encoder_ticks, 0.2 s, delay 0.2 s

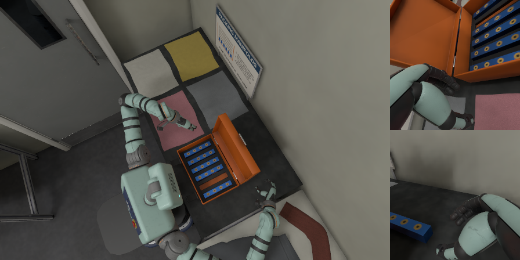R joints 82 77 -47 97 120 -50 56, 647 -167 53, -10 74 -67, 99 13 0, 44, tips 12 11 104, 18 67 105, 3 67 105. L joints 49 100 17 129 139 -95 37, 437 257 137, 13 12 -98, -69 73 0, 43, tips 12 -11 104, 18 -67 105, 4 -67 105. Torso joints 77. Base. Camera 359 -184 1319, 8 33 -94, 90 -44 -7
2981,2924,1518,3155,3411,1480,2683,44,12,11,104,18,67,105,3,67,105,2602,3186,2245,3515,3626,964,2469,43,12,-11,104,18,-67,105,4,-67,105,77,0,0,2048

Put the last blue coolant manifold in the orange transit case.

3021,2902,1458,3196,3277,1538,2812,44,12,11,104,18,67,105,3,67,105,2602,3187,2246,3515,3627,963,2469,44,12,-11,104,18,-68,105,4,-67,105,76,0,0,2048
